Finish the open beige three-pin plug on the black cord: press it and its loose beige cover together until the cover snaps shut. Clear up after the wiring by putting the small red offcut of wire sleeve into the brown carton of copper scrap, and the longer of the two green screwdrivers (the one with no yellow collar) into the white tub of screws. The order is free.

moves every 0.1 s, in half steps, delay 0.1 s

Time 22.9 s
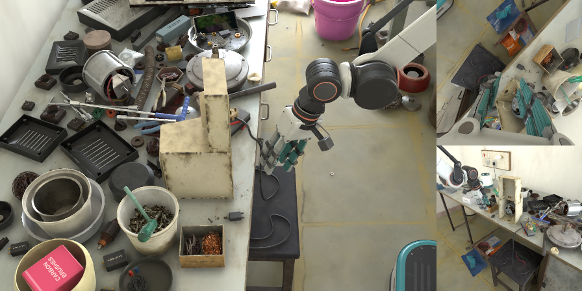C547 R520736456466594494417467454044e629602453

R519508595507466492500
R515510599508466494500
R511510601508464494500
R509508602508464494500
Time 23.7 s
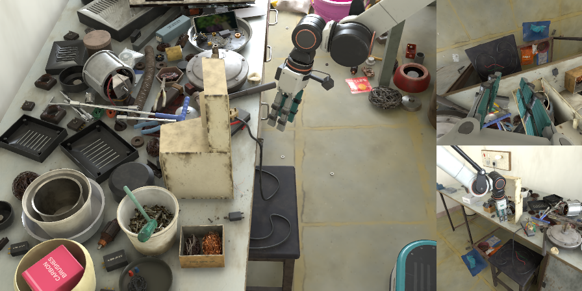C547 R525741500479597489453480414044e622609472

R506510604510464497510
R505510602508464498500
R505510602509464500504
R503508603512464501500
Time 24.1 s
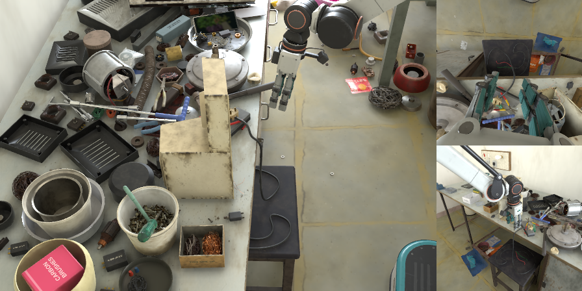C547 R526744523483598490478486403057e619616483

R502508601512466501505
R502510601510466502500
R502510601510464502505
R500510602510466502500
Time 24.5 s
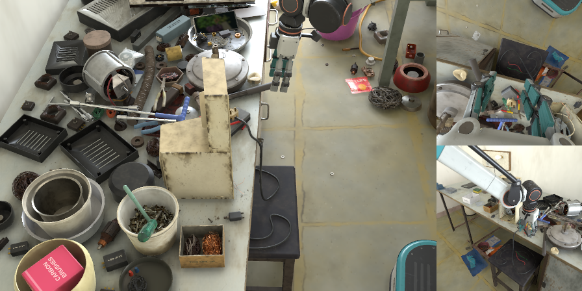C547 R527746546484598492505493400067e617623494

R496514602508468503503
R491522600508472503500
R483532595506478504500
R476540583
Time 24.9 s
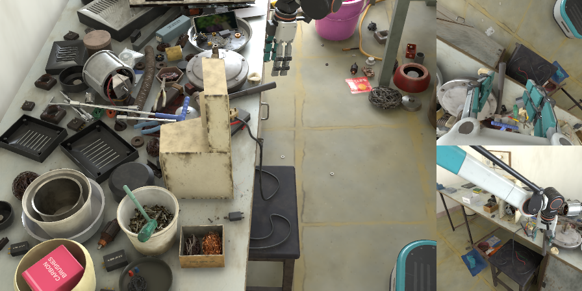C547 R525751569485599493529498404072e613636505

R473542569504496503500
R477532544
R487516524
R495504507
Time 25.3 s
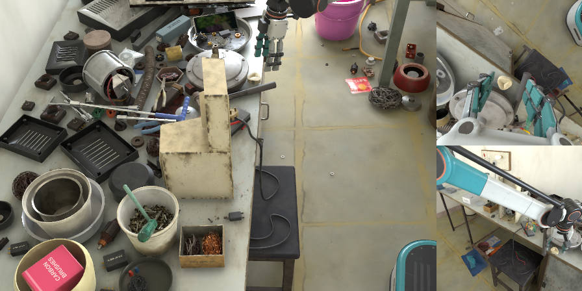C547 R520760583484598494533499405072e609649512

hold
hold
hold
hold
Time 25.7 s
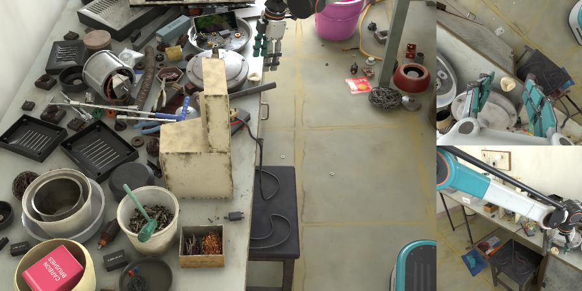C547 R519760583483598494532500405072e609649512

hold
R500496496
R499496494
hold
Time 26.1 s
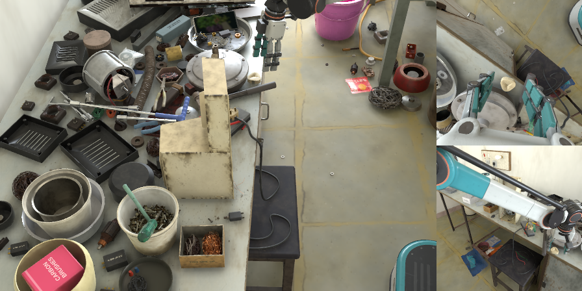C547 R519760583483598494532500405072e609649512

hold
hold
hold
hold
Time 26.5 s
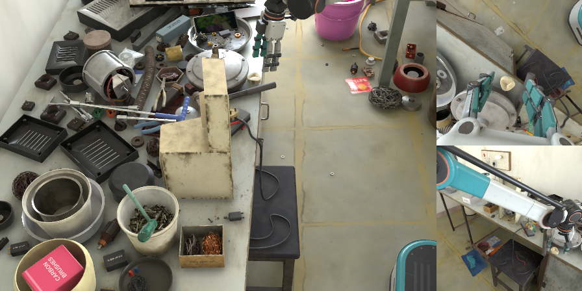C547 R519760583483598494532500405072e609649512

R501496497
R501498497500500500481
R497510495
R493522495500500500480
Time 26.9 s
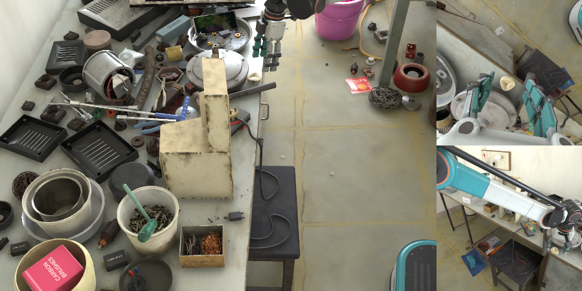C547 R519761583483598494532500405072e609649512

R491528495
R492530497
R494528496
R496524495
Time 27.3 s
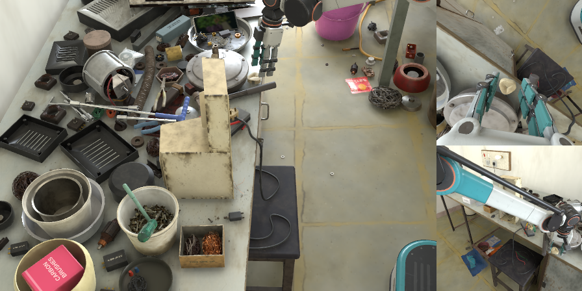C547 R517768582484598494532500405052e606655513

R498520496
R498516496
hold
hold
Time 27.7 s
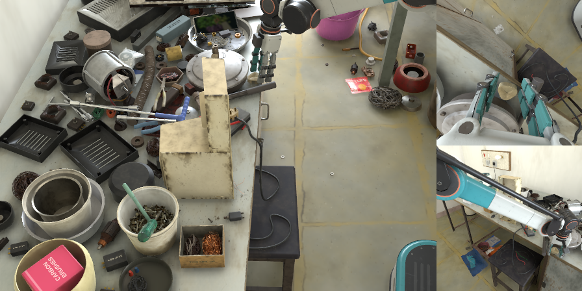C547 R516773582484598494532500405052e605658514

R501496497500500500488
hold
hold
R502496499
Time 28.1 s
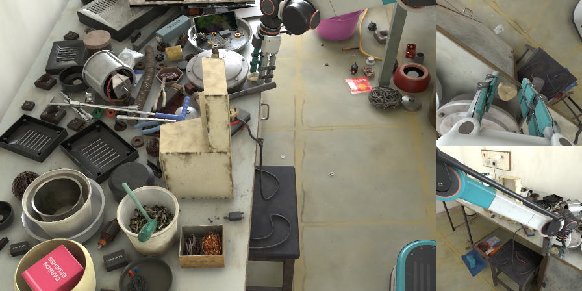C547 R516773582484598494532500405049e605658514

hold
hold
hold
hold
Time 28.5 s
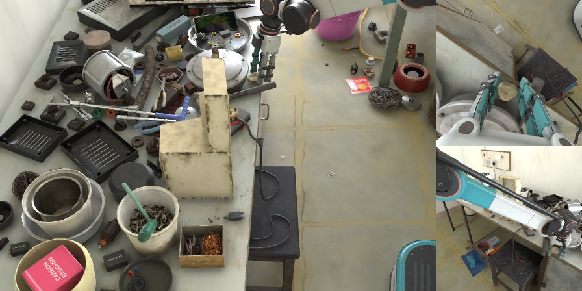C547 R516773582484598494532500405045e605658514

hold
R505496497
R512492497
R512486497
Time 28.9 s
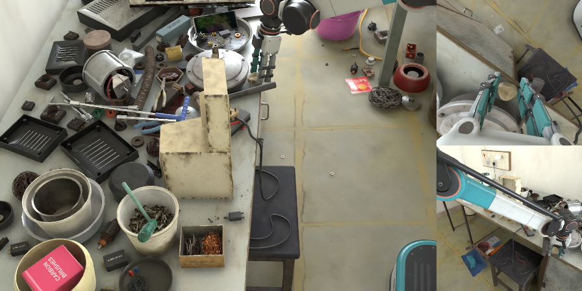C547 R517773582484598494532500405045e606657514

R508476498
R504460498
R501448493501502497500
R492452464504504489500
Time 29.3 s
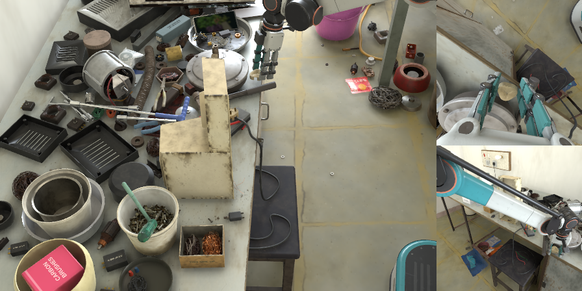C547 R518767582484599494532500405045e607651512

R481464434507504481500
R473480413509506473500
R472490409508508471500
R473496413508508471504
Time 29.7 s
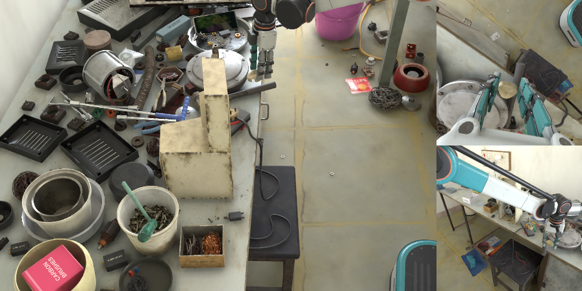C547 R513760567499600500528500404046e601648502

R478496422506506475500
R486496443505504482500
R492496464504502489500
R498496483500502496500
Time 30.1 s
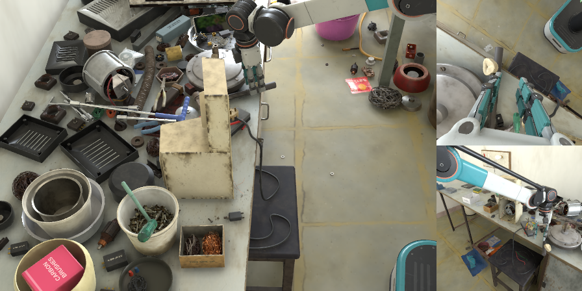C547 R509760552516599504524501403040e595651495

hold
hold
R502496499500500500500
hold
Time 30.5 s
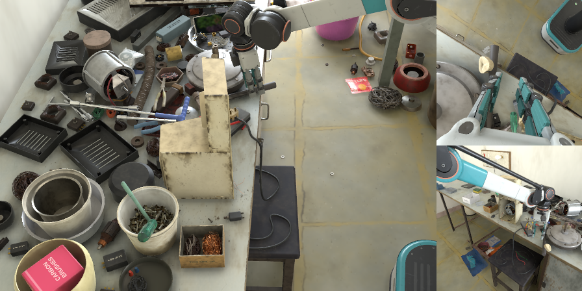C547 R509760551517598504523500403040e595651494

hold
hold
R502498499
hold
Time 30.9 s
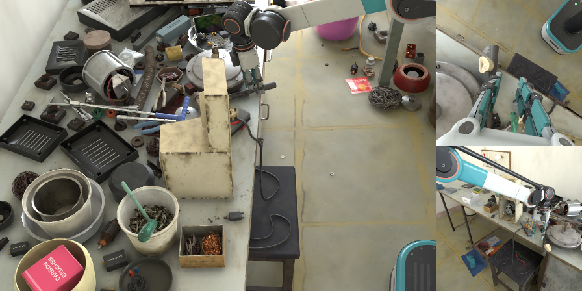C547 R509760551517598504523500403040e595651494

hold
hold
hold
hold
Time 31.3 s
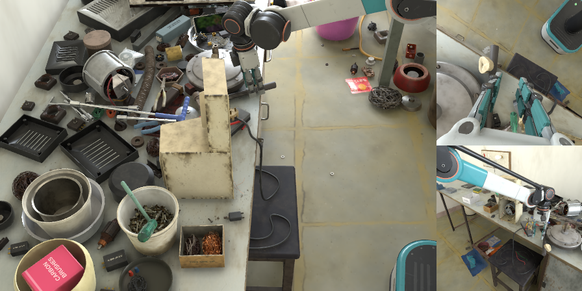C547 R509760551517598504523500403040e595651494

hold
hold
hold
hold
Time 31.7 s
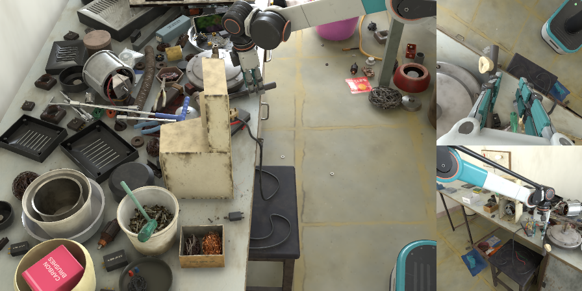C547 R509760551517598504523500403040e595651494

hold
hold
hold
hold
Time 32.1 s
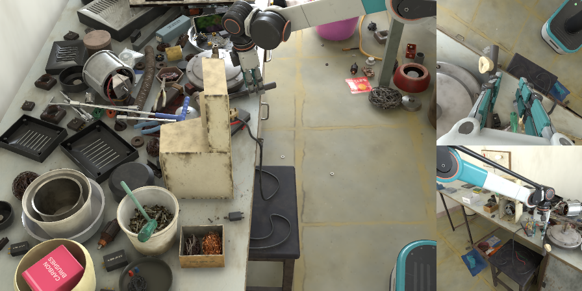C547 R509760551517598504523500403040e595651494

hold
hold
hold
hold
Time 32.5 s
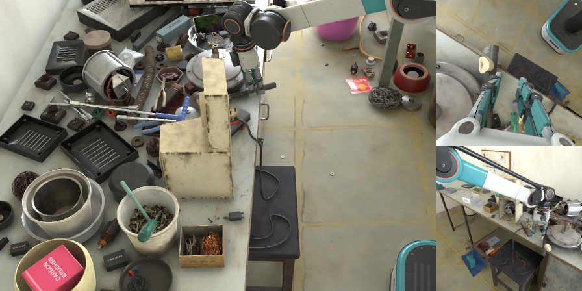C547 R509760551517598504523500403040e595651494

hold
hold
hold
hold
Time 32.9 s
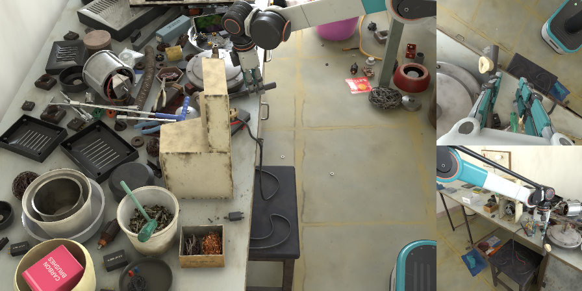C547 R509760551517598504523500403040e595651494

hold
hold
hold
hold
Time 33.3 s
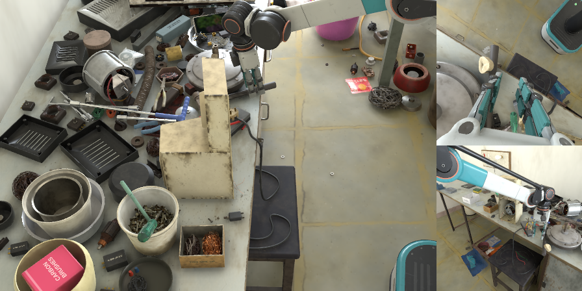C547 R509760551517598504523500403040e595651494

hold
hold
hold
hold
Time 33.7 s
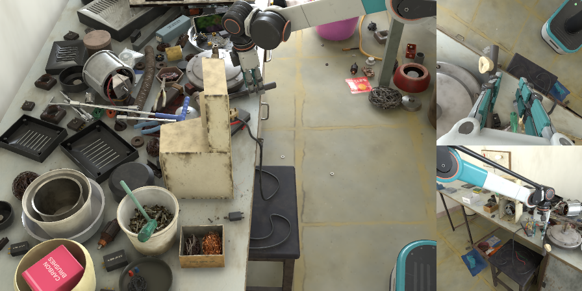C547 R509760551517598504523500403040e595651494

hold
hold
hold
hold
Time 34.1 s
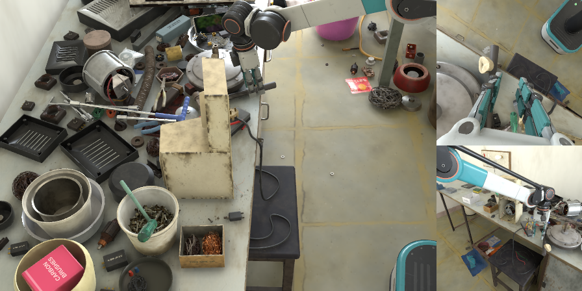C547 R509760551517598504523500403040e595651494

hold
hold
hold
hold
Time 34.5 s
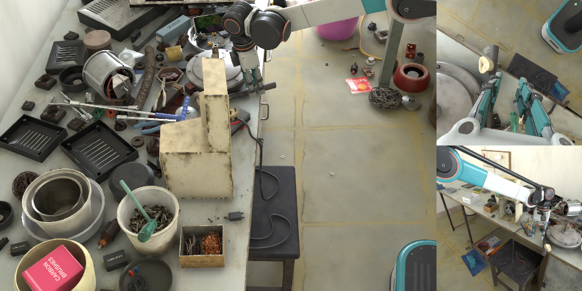C547 R509760551517598504523500403040e595651494

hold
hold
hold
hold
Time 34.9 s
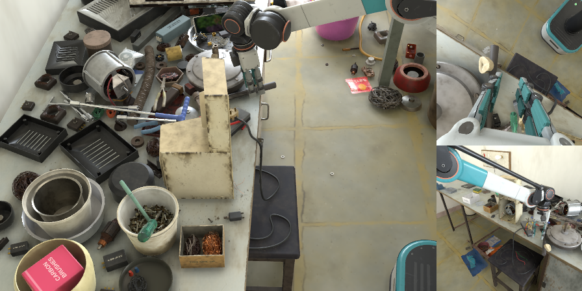C547 R509760551517598504523500403040e595651494

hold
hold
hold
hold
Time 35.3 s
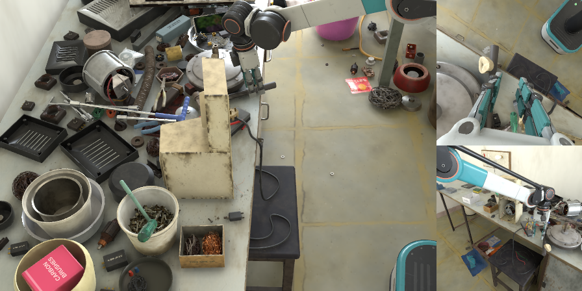C547 R509760551517598504523500403040e595651494

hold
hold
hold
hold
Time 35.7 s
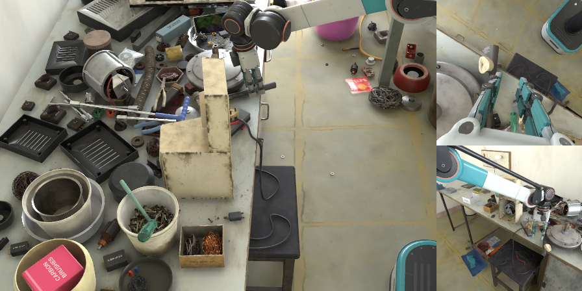C547 R509760551517598504523500403040e595651494

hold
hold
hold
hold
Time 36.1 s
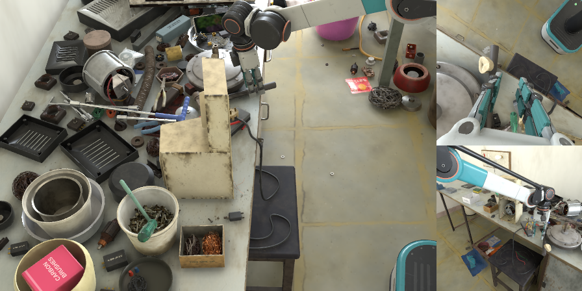C547 R509760551517598504523500403040e595651494

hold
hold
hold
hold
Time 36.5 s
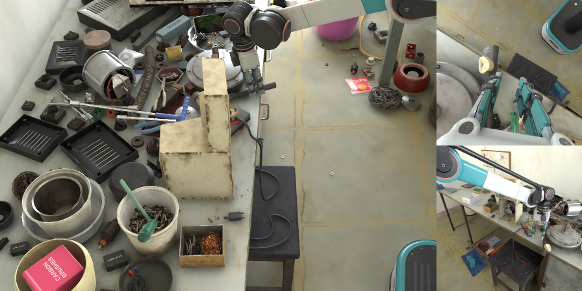C547 R509760551517598504523500403040e595651494

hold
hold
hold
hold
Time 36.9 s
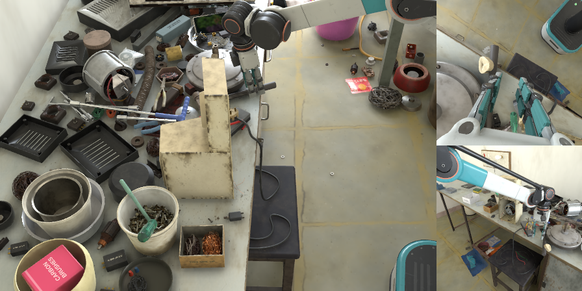C547 R509760551517598504523500403040e595651494

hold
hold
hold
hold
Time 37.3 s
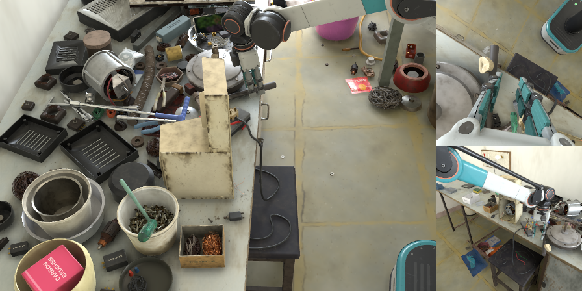C547 R509760551517598504523500403040e595651494

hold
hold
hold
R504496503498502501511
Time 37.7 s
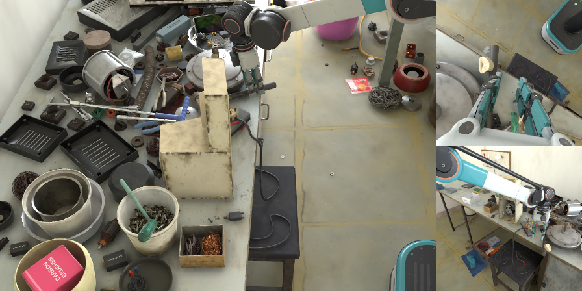C547 R509760551517598504523500403040e595651494

R506496508495506503513
R510496522487512504500
R515496531481516507508
R518496538478518509500
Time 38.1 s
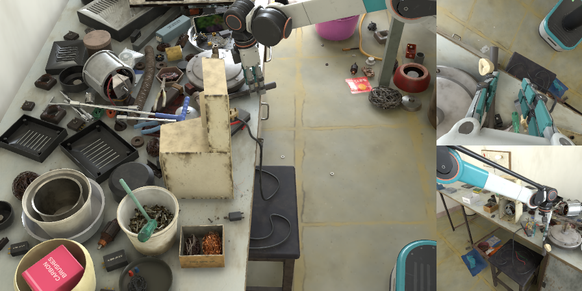C547 R510760554515599496517494402054e596654499

R519496540476520510500
R520496541476520510500
R518496542477520511505
R517496540477520513500
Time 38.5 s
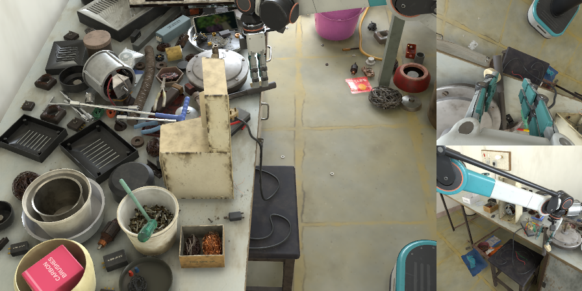C547 R514760564506597477503476403058e601660510

R519496540477518513500
R518496538477516513500
R517494534480516514500
R512496525486512509500
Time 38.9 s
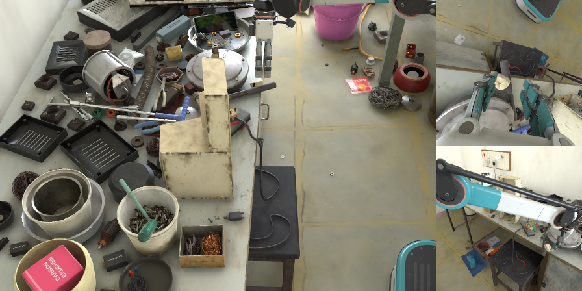C547 R518760573492591460493460409060e606666518

R509496514492506506503
hold
R502496499
hold
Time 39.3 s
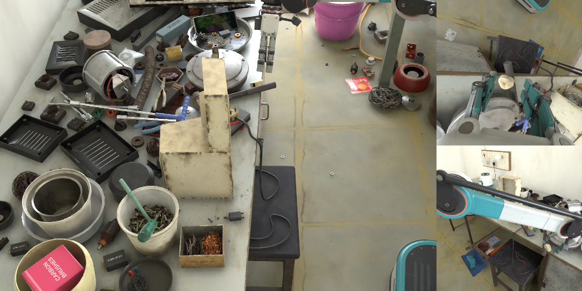C547 R519759576487589455491454412063e607668520

hold
hold
hold
hold
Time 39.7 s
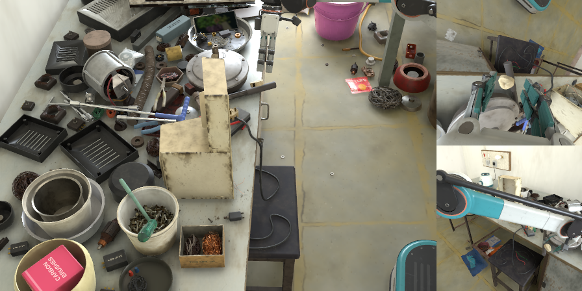C547 R519759576487589456491454411063e608668521

hold
hold
R500508496499502498489
R498520492498502496500
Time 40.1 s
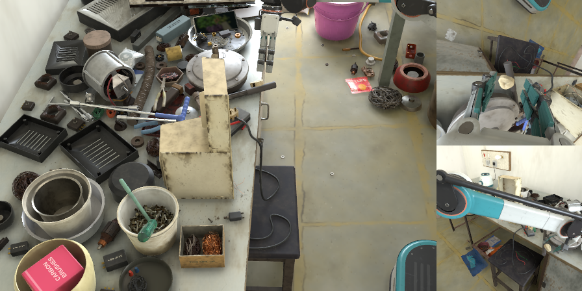C547 R519760576487589456491454411063e607669521

R499528489500500496500
R498528487501500497500
R498522487
R498518487
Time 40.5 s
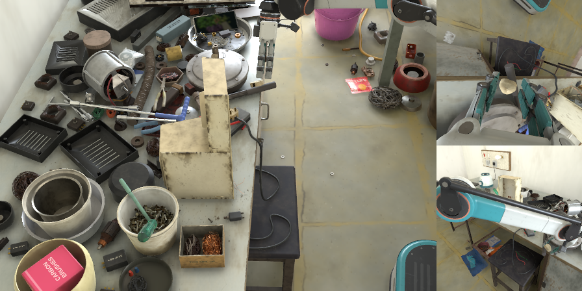C547 R518766574489589455489454412052e606672520

R499516489
R499514489
R501506493
hold
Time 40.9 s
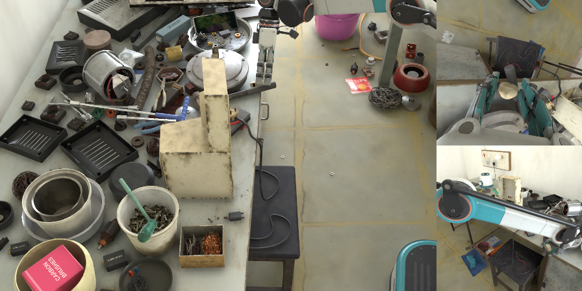C547 R518770572489589455489454412052e605673520

hold
R502496499500500500488
hold
hold
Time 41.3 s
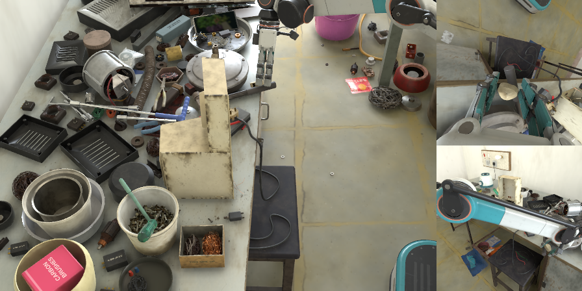C547 R518770572489589455489454412050e605673520

hold
hold
R501496497500500500494
hold
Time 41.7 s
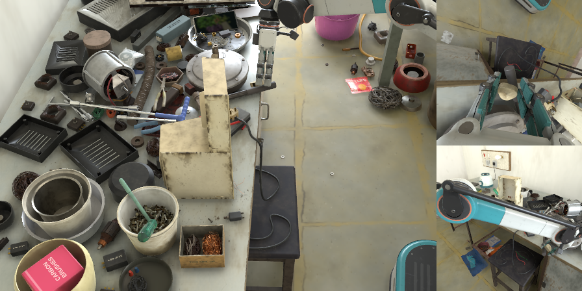C547 R518770572489589455489454412045e605673520

hold
hold
hold
hold
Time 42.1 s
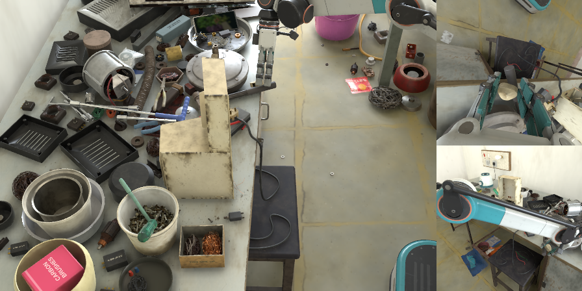C547 R518770572489589455489454412045e605673520

R498488496504498498500
R494476496510494497500
R484464490516488497500
R480458481522482496500
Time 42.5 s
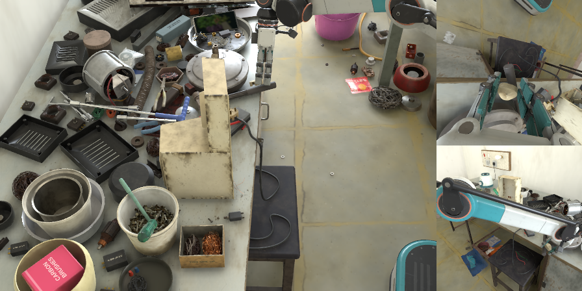C547 R517767572492591459491458409045e604670518

R478466459527480496500
R479480443528478498500
R479492434529478499500
R479496433529478499500
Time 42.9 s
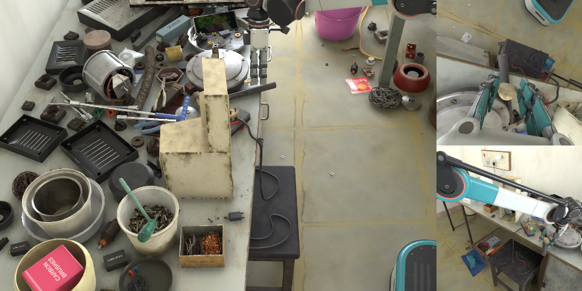C547 R512762562499597477506477403045e600655506

R483504437527478500500
R487514446525480501500
R493516463519486502500
R498514477510492502500
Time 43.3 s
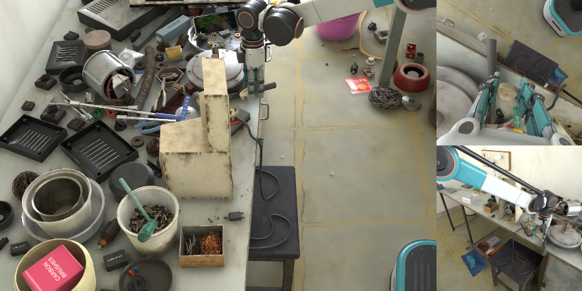C547 R508765550500600497521497402045e598647496

R502508490504496500500
R503500496
hold
hold
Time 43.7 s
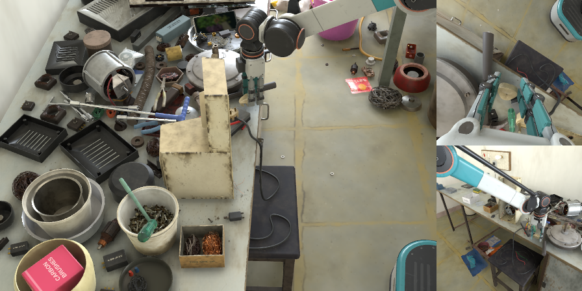C547 R508766548500600500524500403045e598647495

hold
hold
hold
R503498501
